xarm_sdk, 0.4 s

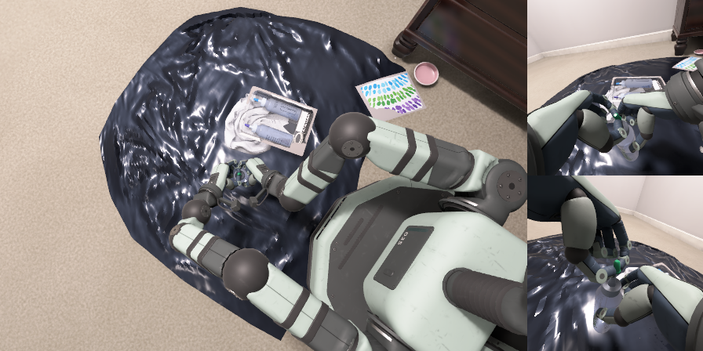R 533 42 101, 34 45 -82, 81 -59 1, 23, tips 13 14 104, 12 62 105, 6 38 53, -8 36 46. L 533 47 153, -40 -40 -82, -71 70 0, 0, tips 14 -33 90, 18 -48 91, 6 -38 53, -9 -36 46. Camera 393 101 1122, 9 -10 -99, -81 -59 -1
right.set_servo_cartesian([533.5, 41.6, 101.2, 179.4, -34.5, 54.1])
right.set_gripper_position(245)
right.move_thumb(12.7, 14.1, 104.5)
right.move_index(11.7, 62.2, 104.8)
right.move_middle(5.5, 37.6, 52.8)
right.move_ring(-8.2, 35.9, 46.4)
left.set_servo_cartesian([533.0, 46.9, 152.9, 179.7, -34.6, -134.6])
left.set_gripper_position(0)
left.move_thumb(14.4, -32.6, 90.0)
left.move_index(17.6, -48.1, 90.9)
left.move_middle(5.5, -37.8, 52.9)
left.move_ring(-9.0, -35.9, 46.5)

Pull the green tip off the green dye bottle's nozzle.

right.set_servo_cartesian([533.5, 41.6, 101.4, 179.4, -34.5, 54.0])
right.set_gripper_position(85)
right.move_thumb(14.3, 36.3, 99.0)
right.move_index(15.0, 41.0, 99.1)
right.move_middle(5.5, 37.6, 52.7)
right.move_ring(-8.2, 36.0, 46.3)
left.set_servo_cartesian([532.9, 47.1, 157.0, 179.7, -34.6, -134.6])
left.move_thumb(16.4, -40.1, 85.6)
left.move_index(17.1, -39.5, 86.9)
left.move_middle(5.5, -37.6, 53.3)
left.move_ring(-8.6, -35.6, 46.7)
